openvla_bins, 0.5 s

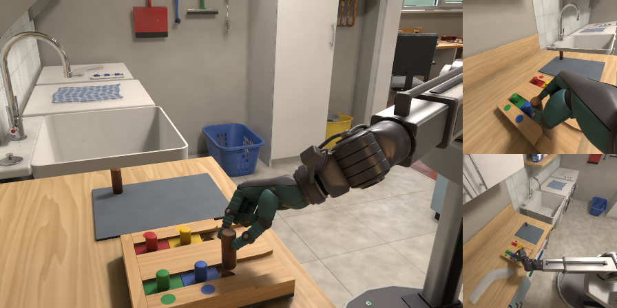R -1 130 625, -56 81 -18, -65 -29 71, 3, tips 15 31 121, 15 64 122, 7 33 70, -8 29 64, -17 31 56. Base. Camera 1339, 0 -93 -38

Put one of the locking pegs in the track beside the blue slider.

127 145 135 130 127 132 0 128 128 128 128 128 128 128 128 128 128 128 128 128 128 128 128 128 128
